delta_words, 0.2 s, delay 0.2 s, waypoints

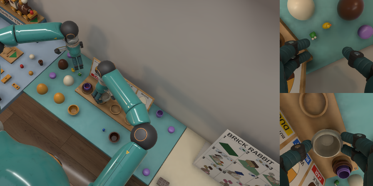R -13 1135 529, 0 100 -1, -82 -1 -57, 45, tips 0 -31 145, 12 30 146, -12 30 146. L -160 1131 705, 4 100 1, -35 0 94, 52, tips 0 35 146, 12 -34 147, -12 -34 146. Base. Camera 1216, 12 89 44, 99 -13 0

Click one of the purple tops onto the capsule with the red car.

R left 14 down 6 away 9 ccw 3 close 14t500509498i500494499m500493498 L left 25 down 12 away 44 tipaway 1 ccw 3 tipright 1 close 1i500500500m500500500 B499500500
